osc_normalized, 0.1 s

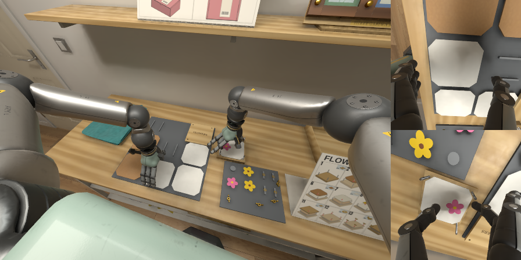R 582 -1 87, 1 -4 -100, -49 87 -4, 62, tips 0 -41 145, 23 97 134, 0 39 146, -23 101 131. L 359 297 73, 0 0 -100, 100 7 0, 126, tips 0 81 142, 23 -80 143, 0 -80 144, -23 -79 143. Base. Head 19 49. Camera 130 29 690, 62 21 -75, 32 -95 0

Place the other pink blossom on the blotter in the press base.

[-0.117, -0.043, -0.010, 0.006, -0.001, 0.101, 0.00, 0.000, 0.000, 0.000, 0.000, 0.000, 0.000, 0.000, 0.000, 0.000, 0.000, 0.000, 0.000, 0.000, 0.000, 0.000, 0.000, 0.000, 0.000, -1.00, 0.000, 0.000, 0.000, 0.000, 0.000, 0.000, 0.000, 0.000, 0.000, 0.000, 0.000, 0.000, 0.000, 0.000, 0.000, 0.000, 0.000]
